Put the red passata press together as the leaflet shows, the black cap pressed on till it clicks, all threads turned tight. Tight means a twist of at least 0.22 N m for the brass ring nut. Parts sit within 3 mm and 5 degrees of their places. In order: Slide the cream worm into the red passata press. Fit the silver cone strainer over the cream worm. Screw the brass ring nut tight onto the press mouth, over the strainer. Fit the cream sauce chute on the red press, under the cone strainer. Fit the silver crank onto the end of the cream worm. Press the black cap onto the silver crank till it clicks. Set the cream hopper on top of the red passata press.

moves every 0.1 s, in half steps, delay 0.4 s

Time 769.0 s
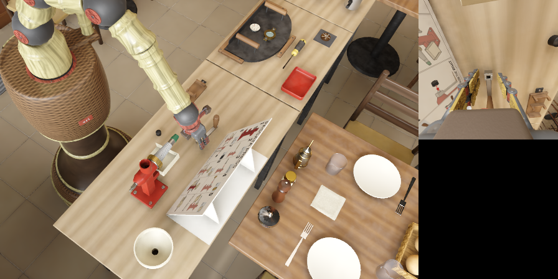C561 R504824431517597519425500566046e436671445

hold
R497496499
hold
hold
hold
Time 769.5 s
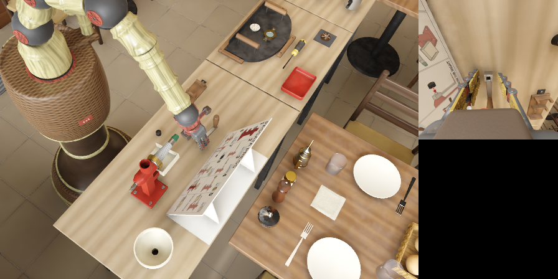C561 R504825431518597519425501566046e437672445

hold
hold
hold
hold
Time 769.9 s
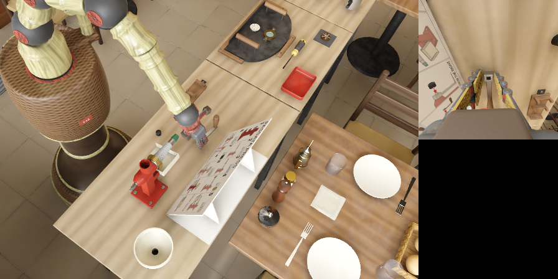C561 R504825431518597519425501566027e437672445

hold
R497488502
R497480502
R498466501
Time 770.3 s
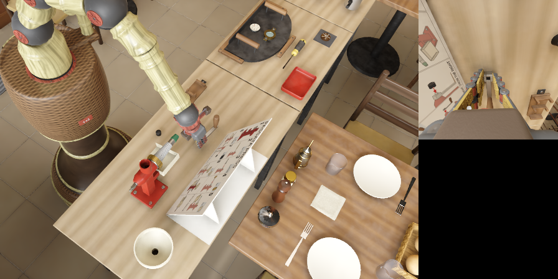C561 R504825431518597519425501566022e437672445

R497456499
R499460498
R497474499
R497486499
hold
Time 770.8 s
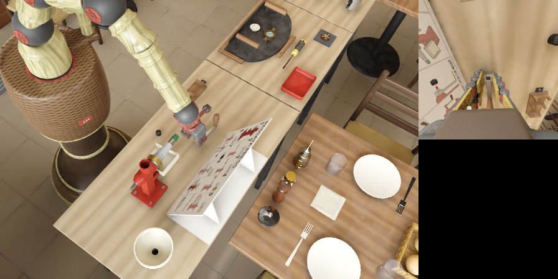C561 R504822432517597519425501566022e436670446

hold
R494484502501496497500
R485472503501490494500
R462456504502476489500
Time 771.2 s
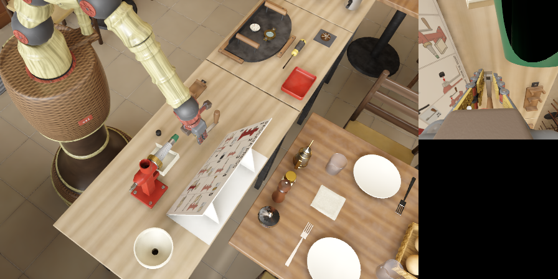C561 R504816431517597519425501566022e434666447

R436444504505458482500
R418436503505444475500
R411434503505438471500
R409438495503432465500
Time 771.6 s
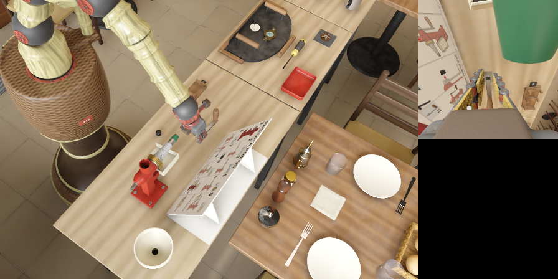C561 R503814431518596520423502563022e432664447

R407444482501428461500
R409456466500430457500
R414464456499432455500
R421474444497434452500
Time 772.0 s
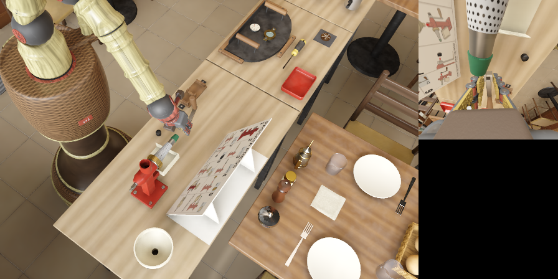C561 R487801432526592530406516530022e415655447

R427480436493436449500
R432486429491438446500
R436488427491440442500
R441492424489442440500
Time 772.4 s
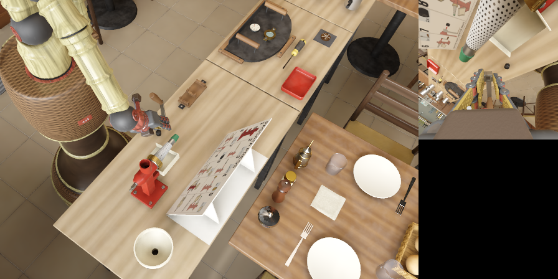C561 R468792426534583545414546481022e399653443

R445492419488446438500
R450494416487450437500
R452496412485452433500
R457498409484456432500
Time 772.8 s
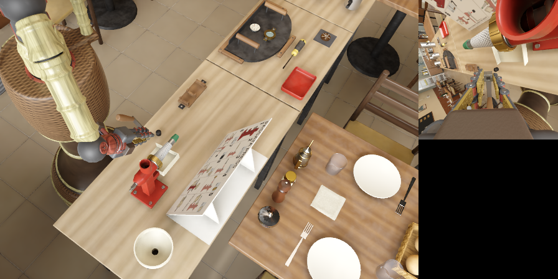C561 R454789411542570558457571445022e391660430

R460500406483460430500
R464502404481464431500
R467502402482468433500
R475502404485474436500
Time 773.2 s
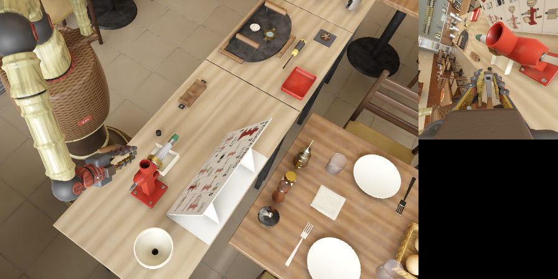C561 R443787392547555569517571431022e386673413

R488502405485478441500
R508500425488484448500
R532500458490488459500
R542498487492494474500
